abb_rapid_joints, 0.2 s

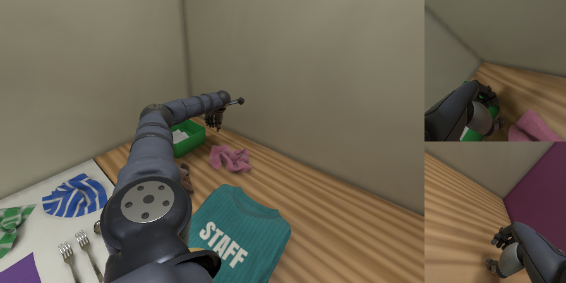R joints 64 93 -84 144 29 -57 74, 410 -319 118, 17 -2 -98, 98 -5 17, 30, tips 15 24 124, 21 69 125, 4 70 125, -12 70 122, -27 72 109. L joints 82 81 -87 63 57 -71 71, 461 758 131, 0 -1 -100, -15 -99 1, 30, tips 15 -24 124, 21 -69 125, 4 -70 125, -12 -70 122, -28 -72 109. Torso joints 660. Base. Head 63 35. Camera 90 78 589, 37 73 -58, 89 -45 0
T_ROB_R: MoveAbsJ [64.4,92.6,-83.5,143.9,28.8,-57.4,74.5], vmax, fine, tool0;
T_ROB_R: g_MoveTo 30.3;
T_ROB_R: Set_thumb [14.9,24.2,124.2];
T_ROB_R: Set_index [20.9,69.5,125.3];
T_ROB_R: Set_middle [4.1,69.5,125.0];
T_ROB_R: Set_ring [-12.4,69.9,121.7];
T_ROB_R: Set_little [-27.4,72.2,108.9];
T_ROB_L: MoveAbsJ [82.0,80.7,-86.8,63.3,56.6,-70.9,71.2], vmax, fine, tool0;
T_ROB_L: g_MoveTo 30.2;
T_ROB_L: Set_thumb [14.7,-24.2,124.4];
T_ROB_L: Set_index [21.0,-69.3,125.2];
T_ROB_L: Set_middle [4.1,-69.6,124.9];
T_ROB_L: Set_ring [-12.1,-69.8,122.0];
T_ROB_L: Set_little [-27.9,-71.7,109.1];
Set_torso [660.3];
Set_base [0.0,0.0,0.0];
Set_head [63.0,35.5];

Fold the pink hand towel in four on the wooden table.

T_ROB_R: MoveAbsJ [64.4,92.5,-83.6,143.9,28.6,-57.4,74.6], vmax, fine, tool0;
T_ROB_R: g_MoveTo 30.1;
T_ROB_R: Set_thumb [15.2,23.8,124.1];
T_ROB_R: Set_index [20.9,69.8,125.2];
T_ROB_R: Set_middle [3.9,69.9,125.0];
T_ROB_R: Set_ring [-12.4,70.2,121.7];
T_ROB_R: Set_little [-27.4,72.3,108.9];
T_ROB_L: MoveAbsJ [83.2,77.7,-91.6,60.7,59.6,-67.7,71.4], vmax, fine, tool0;
T_ROB_L: g_MoveTo 30.4;
T_ROB_L: Set_thumb [14.8,-24.0,124.4];
T_ROB_L: Set_middle [4.1,-69.7,124.9];
T_ROB_L: Set_ring [-12.1,-69.9,122.0];
T_ROB_L: Set_little [-27.9,-71.9,109.1];
